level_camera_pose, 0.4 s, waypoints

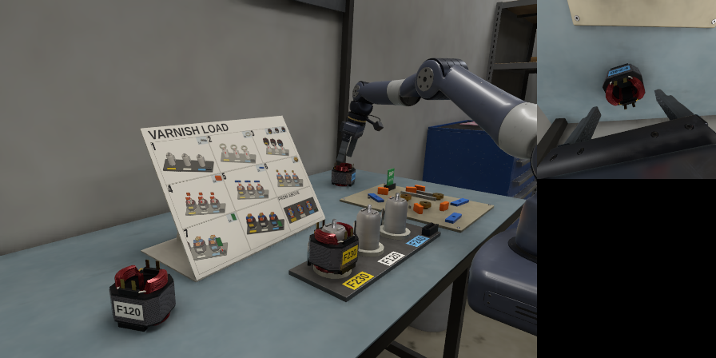R 272 233 1260, -23 97 12, -48 0 -88, 99. Base. Camera 331, 0 25 97, 100 0 0
R568558565477597512452500412099 B500500500

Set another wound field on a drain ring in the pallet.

R567575565477597512453500412099
